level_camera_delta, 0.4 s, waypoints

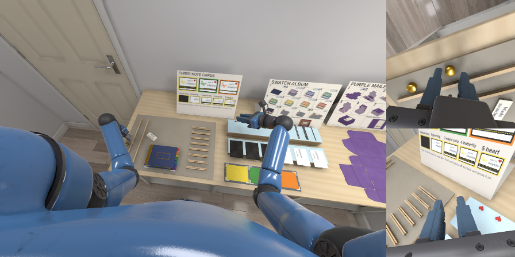R 267 646 488, -57 58 59, 76 10 64, 22. L -424 798 416, 0 100 0, 61 0 79, 30. Base. Head 11 57. Camera 843, 0 84 54, 100 0 0

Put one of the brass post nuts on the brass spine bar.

R500500500 L499522499499499500500 B500500500 E500500
